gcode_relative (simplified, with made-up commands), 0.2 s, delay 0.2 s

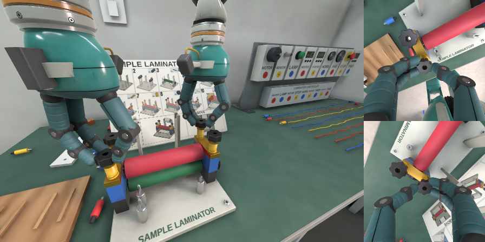R 461 -46 145, -2 0 -100, 52 85 -1, 19, tips 0 -20 145, 12 16 146, -12 17 146. L 346 115 145, 1 0 -100, -19 -98 0, 19, tips 0 21 145, 12 -15 146, -12 -16 147. Base. Head 0 26. Camera 200 0 267, 90 0 -44, 0 -100 0

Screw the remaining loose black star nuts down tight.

T1 G91 G1 X0.0 Y0.0 Z0.0 A-0.2 B0.0 C-23.5 S4.6
T2 G91 G1 X-0.3 Y0.6 Z0.0 A0.0 B0.0 C-23.6 S4.5
